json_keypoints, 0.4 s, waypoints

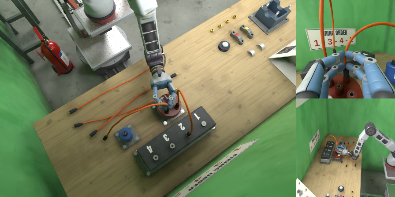R 973 -52 143, 92 -38 7, -37 -93 -5, 0, tips 19 -8 145, 18 7 144, -18 7 144, -18 -9 145. Base. Camera 1145 -249 926, -29 18 -94, 56 82 -2
{"arm": {"points": [861.9, -6.8, 134.2, 976.4, -42.7, 143.7, 969.0, -61.2, 142.7], "thumb": [18.6, -8.2, 144.7], "index": [18.4, 7.0, 143.9], "middle": [-18.4, 7.5, 144.1], "ring": [-18.4, -8.5, 144.5]}, "base": [0.0, 0.0, 0.000]}

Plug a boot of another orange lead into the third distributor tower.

{"arm": {"points": [862.3, -6.0, 139.5, 977.1, -41.9, 144.9, 969.6, -60.4, 144.1], "thumb": [18.7, 32.6, 109.9], "index": [18.4, -43.0, 90.1], "middle": [-18.4, -43.5, 90.3], "ring": [-18.4, 43.4, 89.6]}, "base": [0.1, 0.0, 0.000]}
